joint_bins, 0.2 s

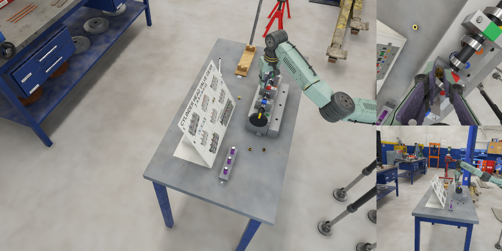R joints -52 107 78 71 -102 -107 17, 794 146 179, 0 1 -100, -65 -76 -1, 12. Torso joints 601. Base. Camera 499 1117 1107, 38 -47 -80, -80 -60 -3

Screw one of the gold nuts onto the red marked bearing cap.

129 124 123 127 133 125 217 16 128 128 128 128
